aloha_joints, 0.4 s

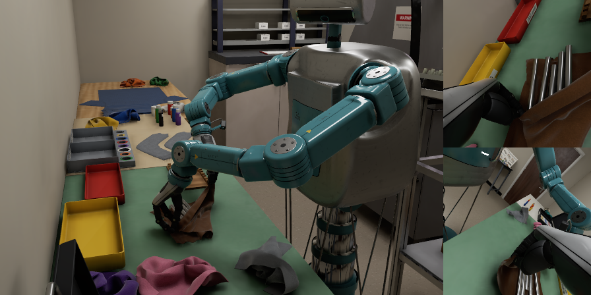R joints 70 47 -83 112 91 -50 -34, 391 -89 87, 0 6 -100, 1 100 6, 0, tips 9 50 119, 18 53 124, 5 56 125. L joints 69 17 -80 75 54 -67 31, 533 49 21, -24 13 -96, -85 46 27, 0, tips 10 -52 120, 20 -38 119, 3 -56 127. Torso joints 341. Base. Camera 712 1114 589, -27 -91 -31, -96 28 0
[1.206, 0.294, -1.388, 1.303, 0.945, -1.169, 0.535, 0.00, 0.010, -0.052, 0.120, 0.020, -0.038, 0.119, 0.003, -0.056, 0.127, 1.227, 0.822, -1.443, 1.951, 1.587, -0.879, -0.588, 0.00, 0.009, 0.050, 0.119, 0.018, 0.053, 0.124, 0.005, 0.056, 0.125, 0.341, 0.000, 0.000, 0.000]

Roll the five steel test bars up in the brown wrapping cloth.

[1.206, 0.294, -1.388, 1.303, 0.946, -1.169, 0.535, 0.00, 0.018, -0.070, 0.110, 0.019, -0.033, 0.116, 0.005, -0.043, 0.120, 1.227, 0.822, -1.443, 1.952, 1.587, -0.879, -0.587, 0.00, 0.018, 0.068, 0.110, 0.020, 0.037, 0.116, 0.005, 0.047, 0.120, 0.341, 0.000, 0.000, 0.000]
